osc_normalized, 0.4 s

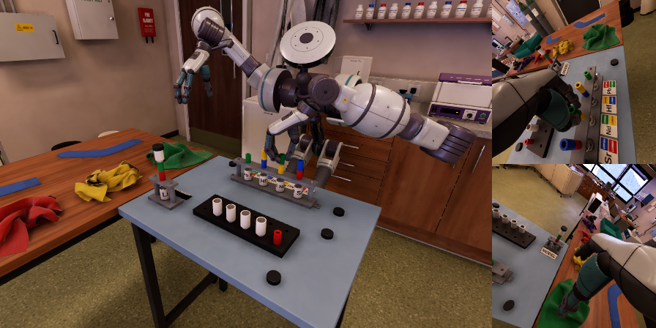R 658 -218 1151, 0 0 -100, 100 0 0, 119, tips 21 -14 152, 30 130 154, 6 130 155. L 651 165 998, -4 5 -100, -57 82 6, 11, tips 21 -40 153, 34 -71 154, 9 -71 154. Camera 1387 544 1374, -73 -52 -45, -59 81 1

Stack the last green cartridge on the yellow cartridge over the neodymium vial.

[0.000, 0.000, 0.000, 0.000, 0.000, 0.000, -1.00, 0.000, 0.000, 0.000, 0.000, 0.000, 0.000, 0.000, 0.000, 0.000, -0.004, -0.001, 0.006, 0.000, 0.000, 0.000, 0.71, -0.004, 0.040, 0.004, 0.001, -0.033, 0.004, 0.000, -0.028, 0.004]
